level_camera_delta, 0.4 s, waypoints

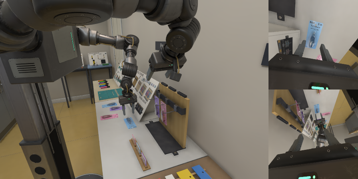R 88 147 542, -20 71 68, -96 0 -29, 72. L -61 462 824, 0 100 0, -95 -1 -31, 50. Base. Camera 543, -2 34 94, 100 5 0

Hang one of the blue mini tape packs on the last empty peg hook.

R500500500500500500500 L497539516500500500500 B500500500
